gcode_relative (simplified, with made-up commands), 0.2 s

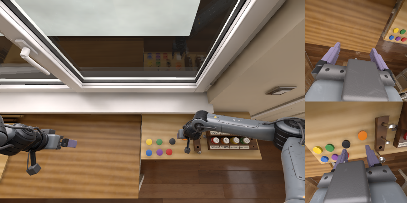R 317 -193 127, 0 0 -100, 0 -100 0, 57. L 254 388 386, 0 0 -100, 0 -100 0, 94. Base. Head 0 69. Camera 216 0 986, 36 0 -93, 0 -100 0

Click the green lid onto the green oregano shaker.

T1 G91 G1 X-8.3 Y52.6 Z-5.9
